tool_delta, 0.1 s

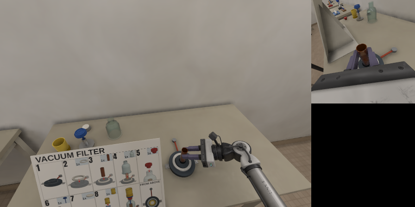R 135 565 344, -91 37 20, 22 0 98, 27. Base. Camera 666, 0 62 78, 100 0 0

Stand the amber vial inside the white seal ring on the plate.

R496499501500500500497 B500500500
